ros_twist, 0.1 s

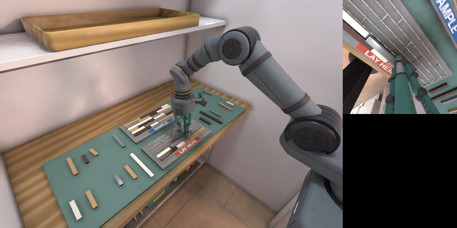R 603 -4 50, -16 -1 -99, 99 -3 -16, 24. Camera 256 472 612, 54 -58 -61, -71 -70 4

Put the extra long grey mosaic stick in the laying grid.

twist: {linear: {x: 0.005, y: 0.031, z: -0.015}, angular: {x: 0.00, y: 0.00, z: 0.00}}
gripper: {position: 0.019}
